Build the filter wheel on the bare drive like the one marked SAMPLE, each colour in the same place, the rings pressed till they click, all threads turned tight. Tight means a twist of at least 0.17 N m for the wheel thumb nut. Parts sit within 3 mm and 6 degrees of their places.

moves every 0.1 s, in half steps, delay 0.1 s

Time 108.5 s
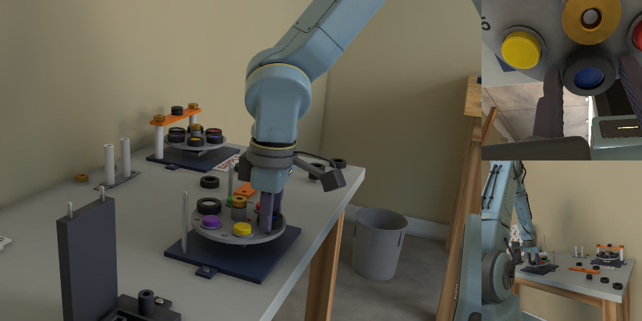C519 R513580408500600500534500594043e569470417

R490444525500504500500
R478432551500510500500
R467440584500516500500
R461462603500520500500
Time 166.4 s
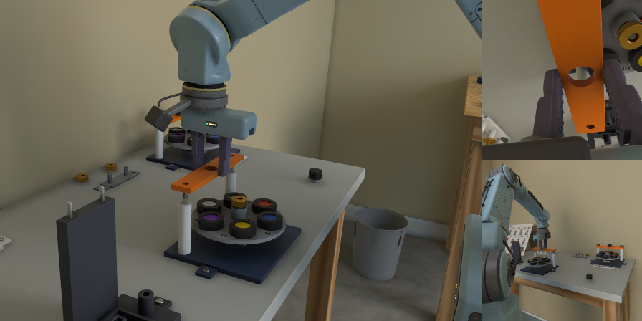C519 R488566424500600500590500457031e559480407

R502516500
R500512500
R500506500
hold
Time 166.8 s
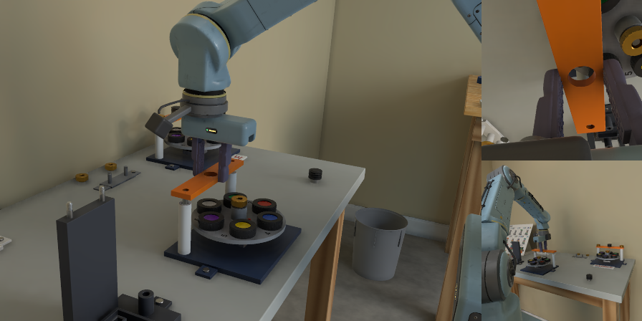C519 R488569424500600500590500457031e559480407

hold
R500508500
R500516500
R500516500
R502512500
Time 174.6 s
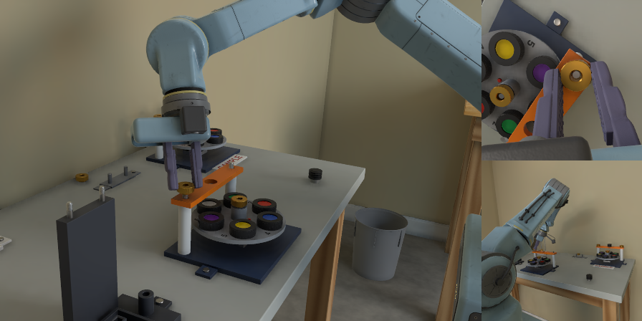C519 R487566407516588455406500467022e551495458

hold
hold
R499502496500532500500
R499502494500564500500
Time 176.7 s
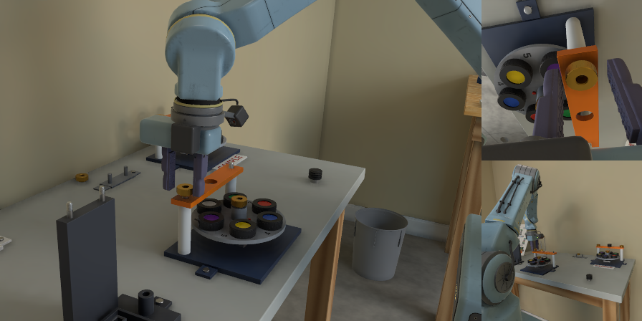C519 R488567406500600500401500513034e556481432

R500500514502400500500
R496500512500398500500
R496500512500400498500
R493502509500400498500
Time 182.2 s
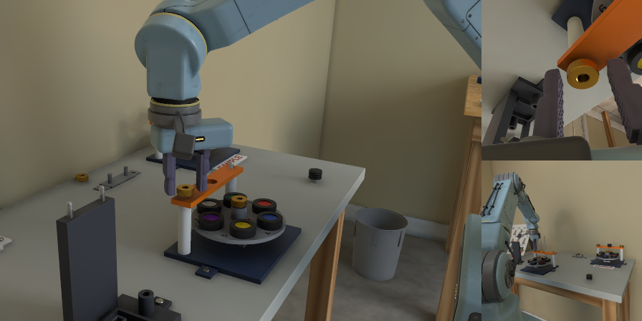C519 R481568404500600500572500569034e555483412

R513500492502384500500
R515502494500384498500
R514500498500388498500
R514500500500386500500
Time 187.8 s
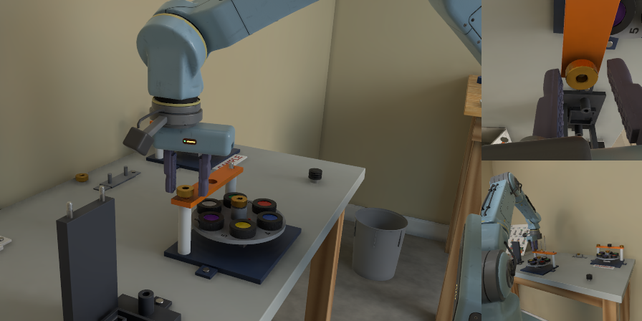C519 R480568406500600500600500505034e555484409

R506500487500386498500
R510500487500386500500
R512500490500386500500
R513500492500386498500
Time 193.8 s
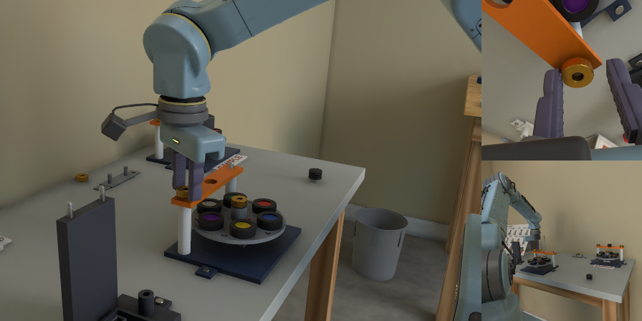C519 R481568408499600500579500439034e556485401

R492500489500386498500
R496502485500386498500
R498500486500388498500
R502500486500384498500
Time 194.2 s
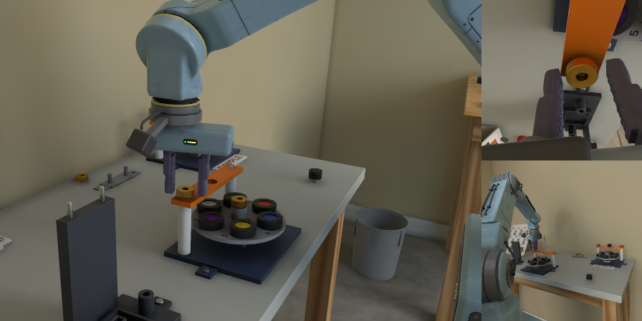C519 R480568406500600500599500511034e554484408

R506500487500386500500
R508500487500384500500
R510500489502386500500
R513502492502386498500
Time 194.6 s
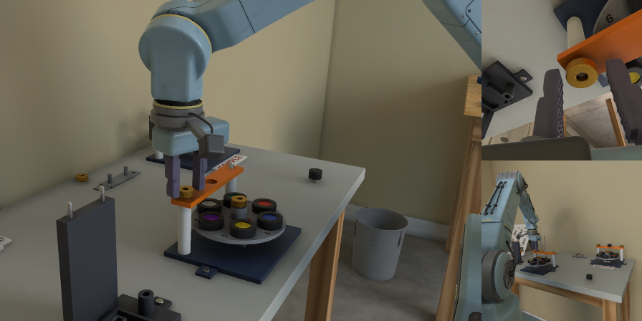C519 R482568403500600500554500584034e555483415

R515500494500386498500
R514500498500384498500
R514500502500386500500
R514500504500388500500
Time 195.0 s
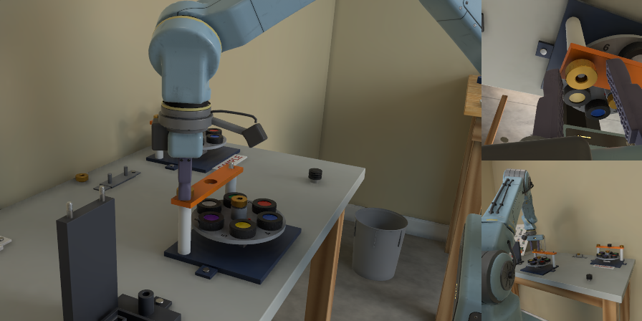C519 R485568403500600500461500592034e555481422

R513500508500390500500
R511500510500392500500
R508500511500392500500
R506500513500390500500
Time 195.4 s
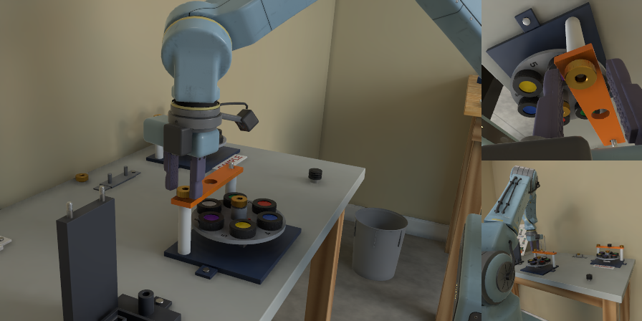C519 R487568404500600500409500541034e556481430

R504500515500396500500
R500500514502396500500
R498500514502396500500
R494502511500400498500
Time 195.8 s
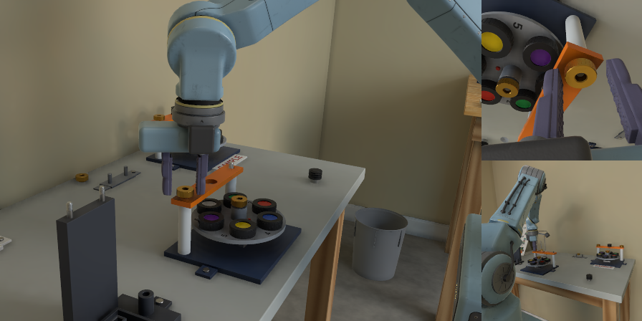C519 R488568407499600500407500462034e555482437

R491502509500402498500
R489500506500408500484
R493500503500444500500
R496500497500492500500
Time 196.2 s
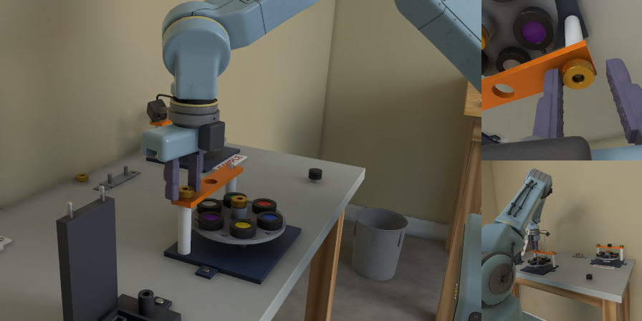C519 R486568409500600500446500416023e553485442

R501500494500546500500
R505500493500584500492
R505500491500600500500
R503500490498604500500
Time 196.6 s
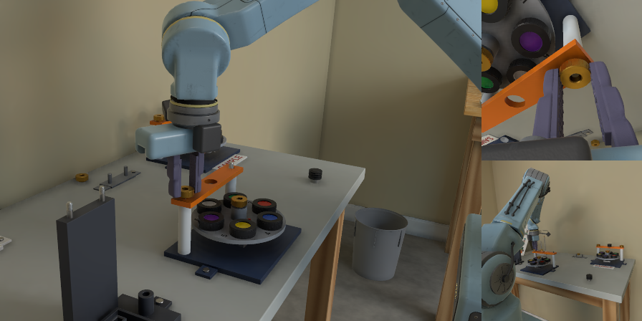C519 R487568407500600500407500464021e554483437

R501500490500602502504
R500500488500604502500e504492474
R497500490500604502500
R496500489500608502500
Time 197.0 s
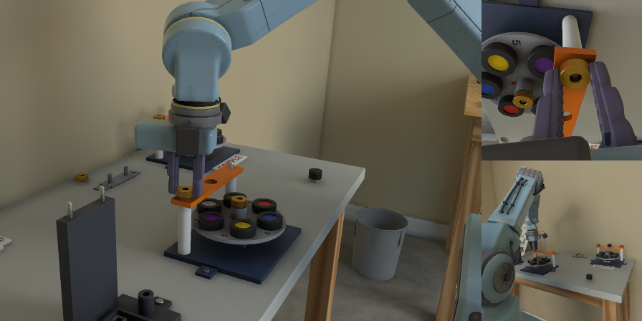C519 R487568406500600500405500532021e555482431

R492500489500610502500
R491500491500610502500
R489500492500610502500
R486500496500610502500
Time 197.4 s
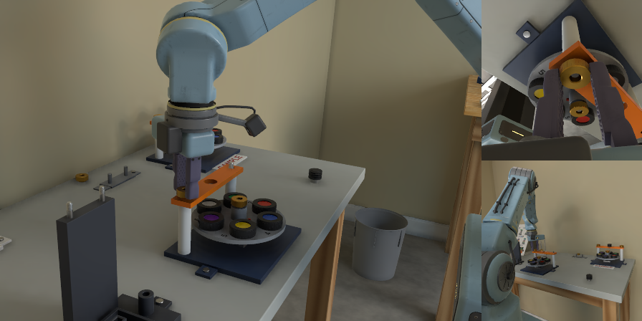C519 R485568404500600500461500592021e555481424

R486500498500614502500
R486500500500616502500
R488500502500616502500
R487500506500614502500
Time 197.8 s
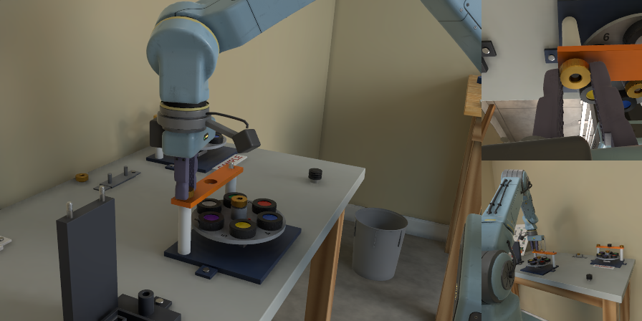C519 R483568404501600500545500589021e555482416

R489498508500618502500
R491498509500616502500
R494498511500614502500
R496498512500614502500
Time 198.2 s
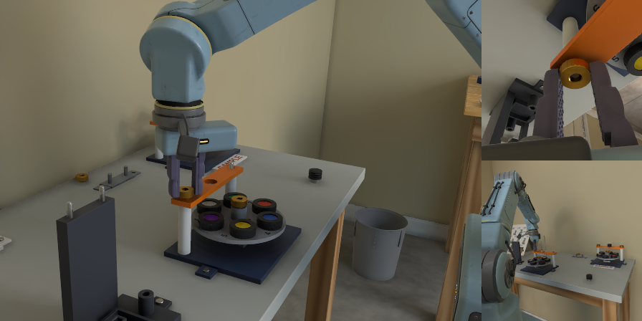C519 R482568405501600500598500521021e555483409

R498498512500614502500
R503498510500614502500
R504498511500614502500
R507498509500612502500
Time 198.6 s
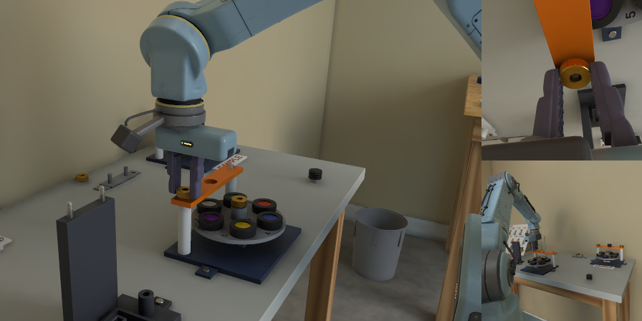C519 R482569408500600499571499430021e556484402

R507498507500602500500
R506498503500556500500
hold
hold
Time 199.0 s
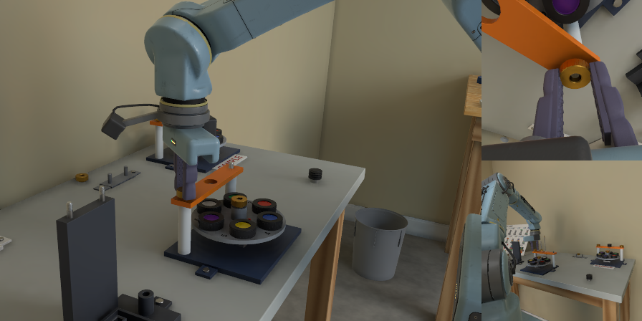C519 R483569408500600499542499409021e556485398

R500498502502500500513
R497498504502492500500
R494498501500452500500
R488502496500408500500
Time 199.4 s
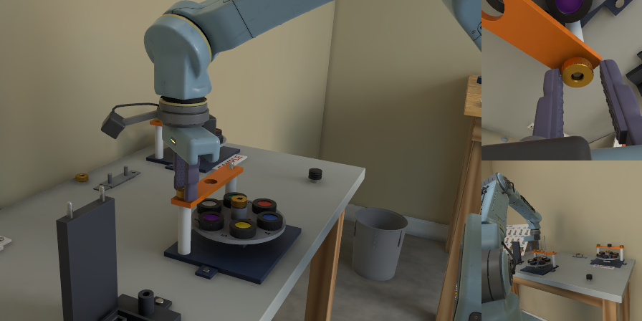C519 R482568409500600500556500417034e556485400

R489500492500390500500
R492500489500388498500
R496500487500390498500
R498502486500388498500
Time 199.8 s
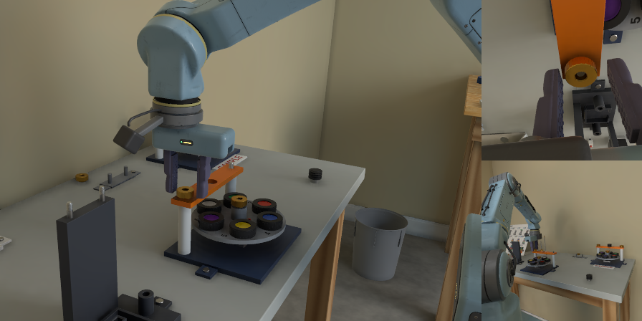C519 R480568406500600500599500486034e555484407

R502500486500386500500
R504500486500390500500
R508500487502390500500
R510500489502388500500
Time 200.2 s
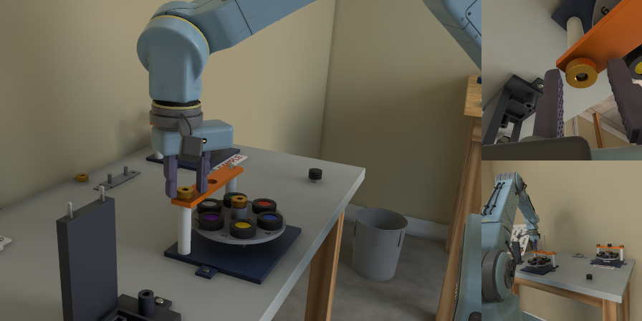C519 R481568403500600500574500567034e555483413

R511500494500388498500
R513502496500388498500
R514502498500390500500
R516498500500388500500
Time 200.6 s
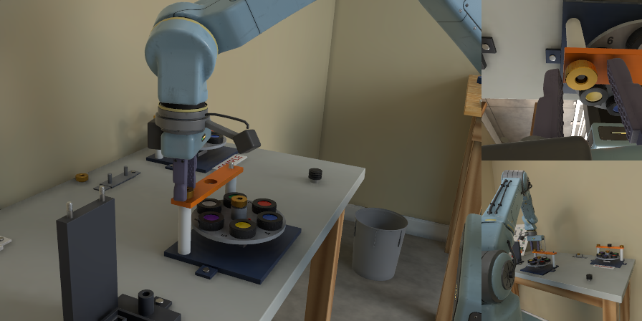C519 R484569402500600500498500600034e555482420

R514498504500388500500
R513500506502388500500
R513502510502392500500
R509500509500394498500
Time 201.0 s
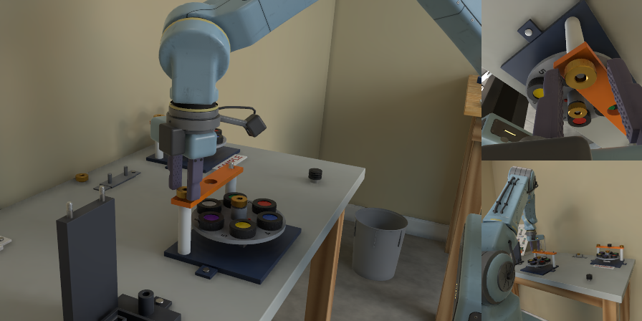C519 R487568404500600500423499564034e556481427

R504500513500394498500
R500500512500400500484
R497500510500430500500
R495500503
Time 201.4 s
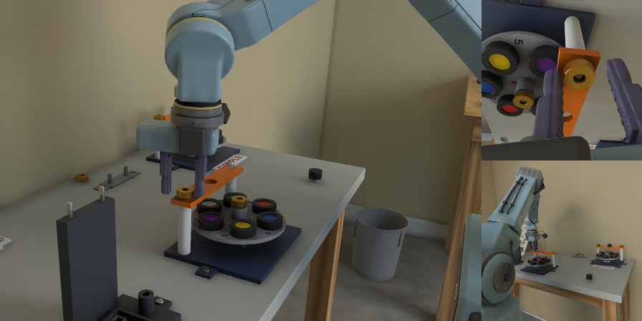C519 R487568406500600500400500497023e555482434

R496500497500526500500
R497500493500572500500
R495500491500596502500
R493500491500602502500
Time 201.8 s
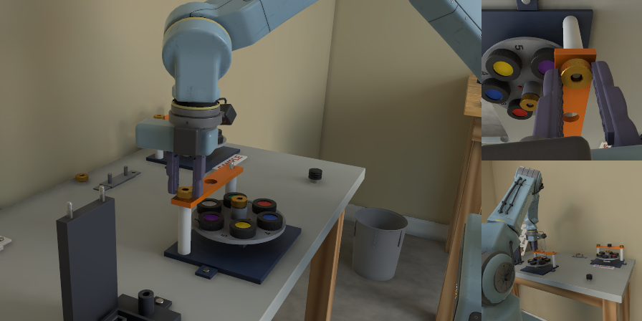C519 R487568405500600500408500540023e555481430

R491500493500604502490
R489500492500604502500
R489500494500604502500
R488500496500604502500
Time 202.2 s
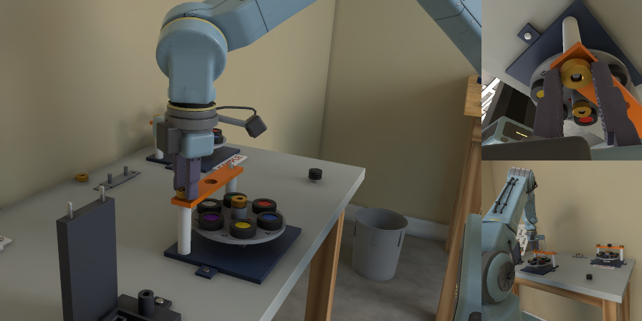C519 R485568403500600500472500596022e555481423

R488500500500602502500
R488500500500602502500
R488500502500604502500
R489500504500604502500
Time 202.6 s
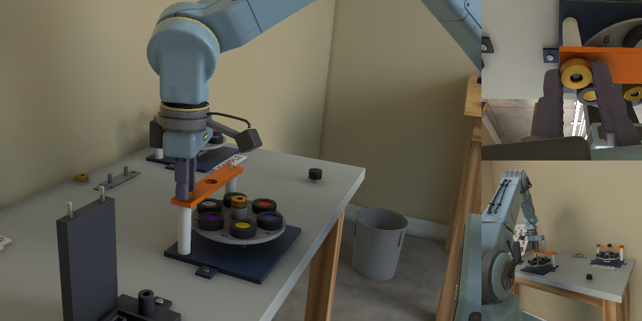C519 R483568404500600500547500588022e555482416

R491500507500602502500
R493500507500600502500
R495500505500570502500
R497500504500528502500
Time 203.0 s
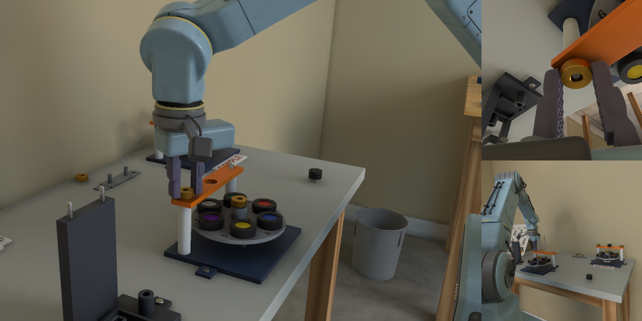C519 R482569405500600500588499547022e555483411

hold
hold
hold
R498500502500516500500
R497500504500532502500
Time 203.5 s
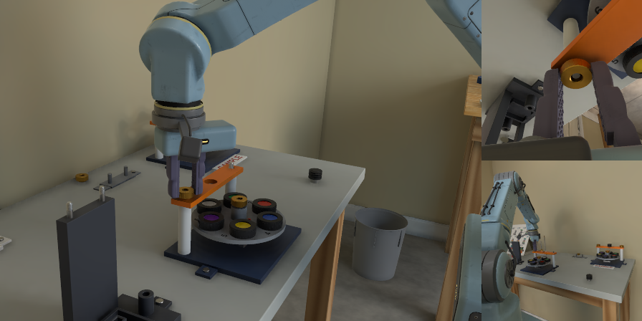C519 R482569405500600500593499537023e555483410

R497500504500538502500e500500500
R499500504500538502500
R499500504500538502500
R499500504500538502500
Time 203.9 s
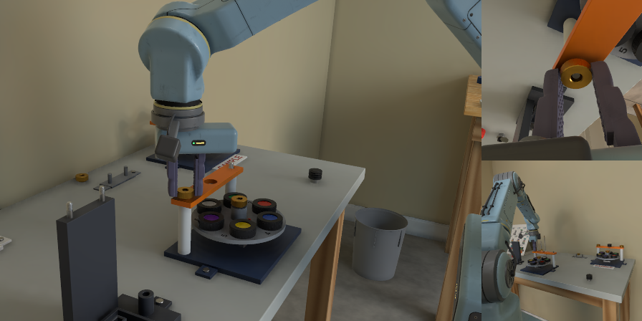C519 R481569406501600500599499512022e555484409

R499500504500538502500
R499500504500536502500
R500500498500490500500
hold
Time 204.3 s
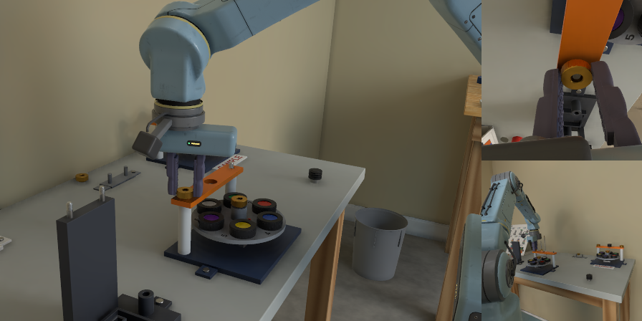C519 R481569406500600500600500501022e555484408

hold
hold
hold
R500500500500508498500
R500500500500514498500
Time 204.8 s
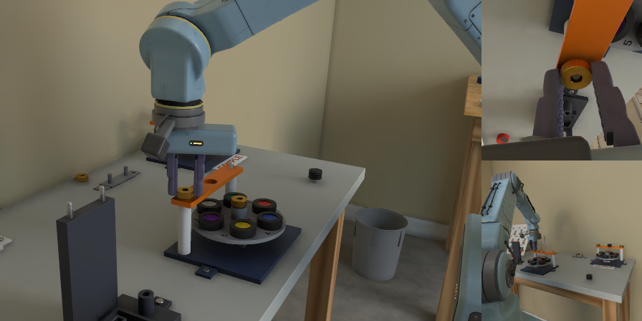C519 R481569406500600500600500500022e555484408

R500500500500512500500
hold
hold
hold
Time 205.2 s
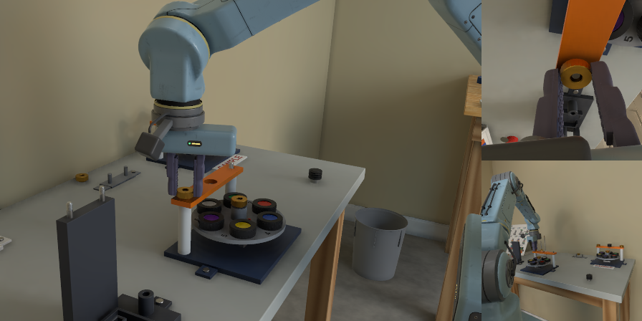C519 R481569406500600501600500495022e555484408

hold
hold
R500502500
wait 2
R500502502500514500500
R500502502500528500500
R500502502500520500500
hold
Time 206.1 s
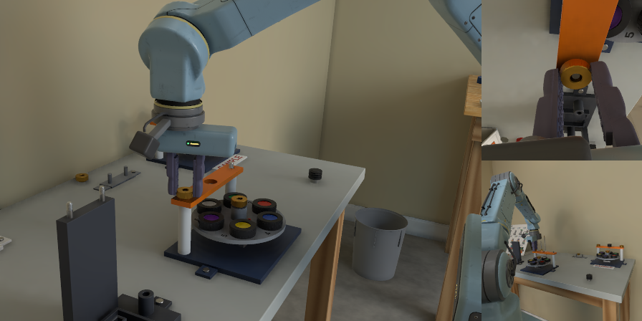C519 R481569406501600501598499482022e555484407

hold
R500502502500516500500
R500502502500528502500
R500502502500520502500
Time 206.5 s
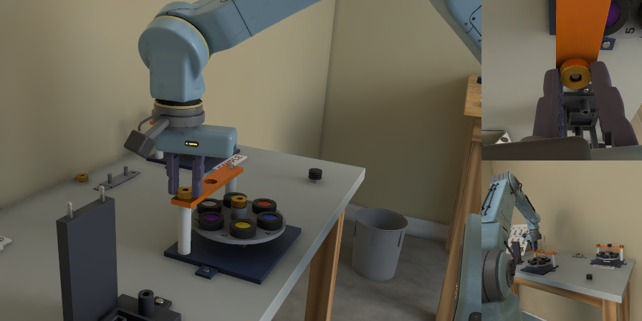C519 R481569407501600500597499474021e555484406

R500502502500508500500
hold
hold
R500502500500510500500
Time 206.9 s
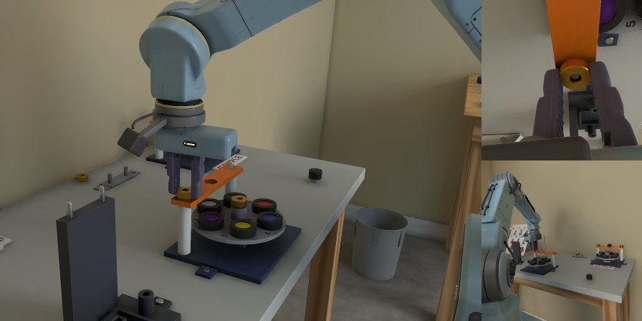C519 R482569407501600500595499468021e555484406

R500502502500518500500
hold
hold
hold
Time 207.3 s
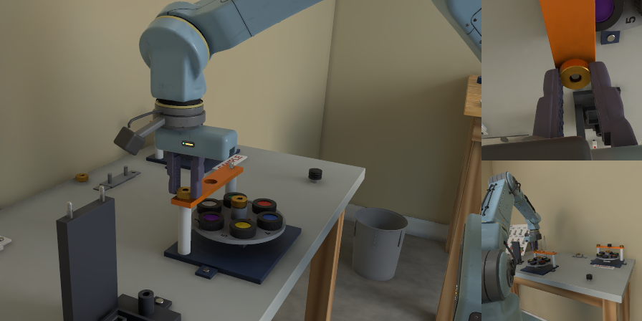C519 R482569407501600500593499462021e555484405

R498502502500502500510
R496502501500502500508
R498498502
R500492500
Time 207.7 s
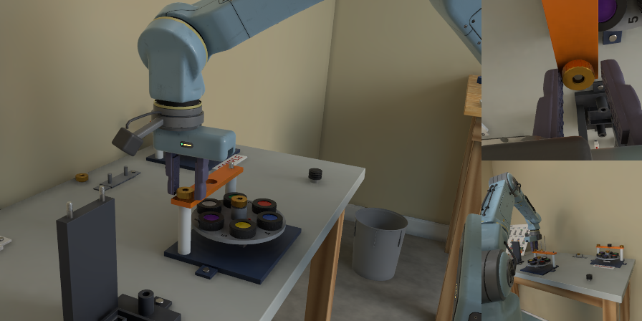C519 R481568407501600500592499461029e555485405

R500478500
R495464503502494502504
R483466522507464505500
R470480540513430506500
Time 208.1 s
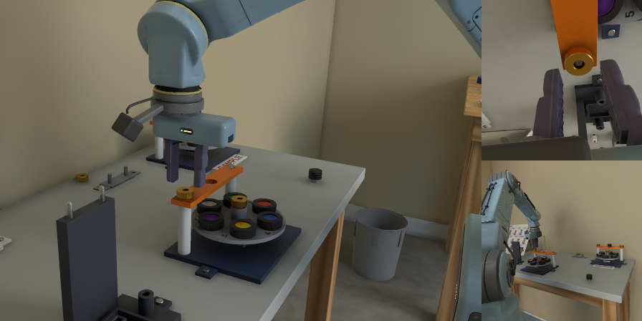C519 R480563409499600502596502473033e556483407

R462494551517414507500
R462500553519410505500
R462504551522412503500
R460508553526408502500
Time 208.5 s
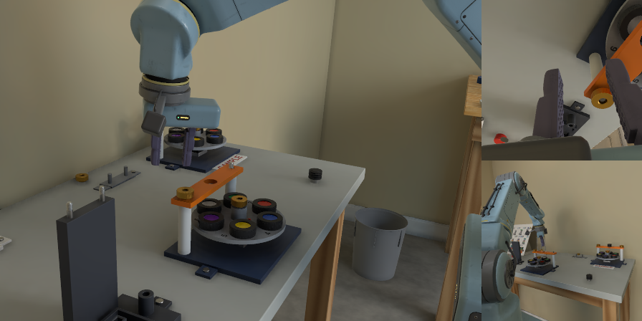C519 R471562420489599512592505538033e553485414

R462508553529408498500
R462508551529412494500
R460508553531412492500
R462510553534414491500
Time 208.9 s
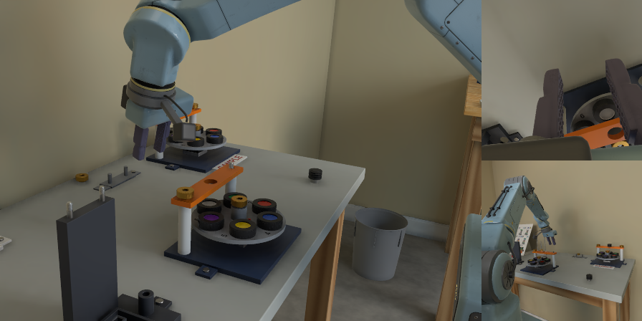C519 R462564432479595523546488588033e549488420

R464510551536416489500
R462510551538416487500
R462512551539418485500
R462514551541420484500
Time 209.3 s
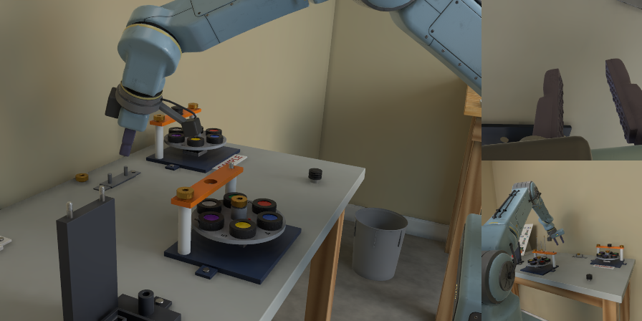C519 R453566444470589533483461590033e546493426

R462516551543422480500
R462514551548422479500
R462516551548426477500
R462518551548426473500
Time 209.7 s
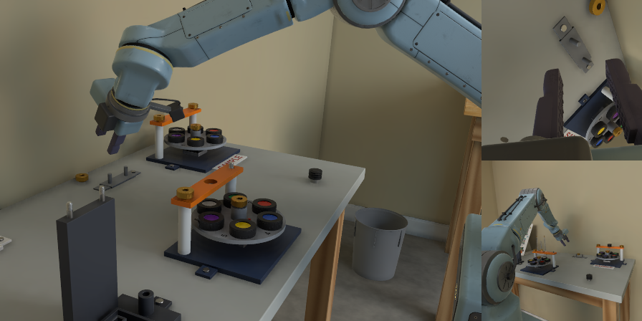C519 R445570455461582542432443546033e541500431

R462520551551428471500
R464520551553430471500
R462524551555432468500
R462528553558434466500
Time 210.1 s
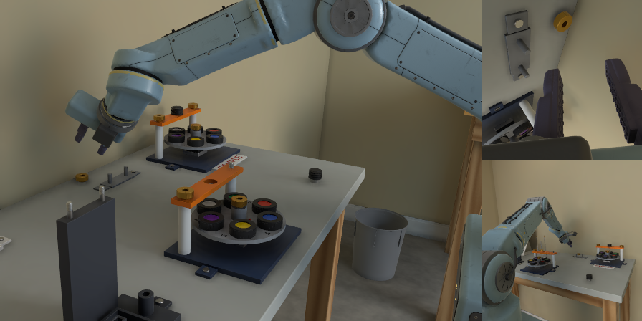C519 R436574466453573550412457481033e537510435

R462534551558438466500
R465540547556442466500
R474544537543456472500
R485538520527474484500
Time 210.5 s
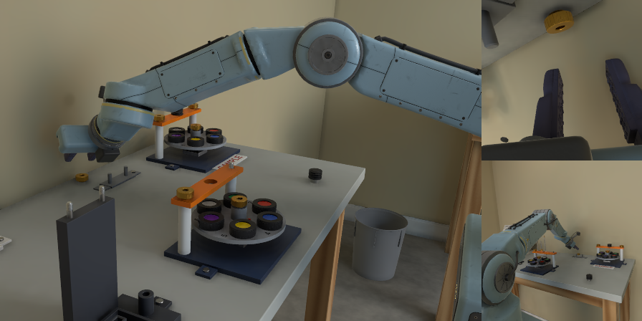C519 R429583476447564556424494435033e532524439

R493522507513488494500
R498510502
R500498502500500500500
R500500500
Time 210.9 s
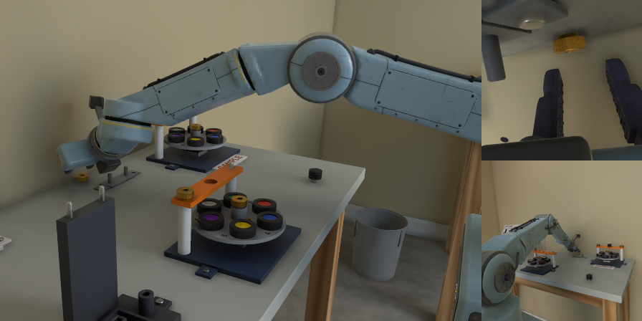C519 R428586477446562557428500431033e531527439

hold
hold
hold
R502516502500502500500
R503530505
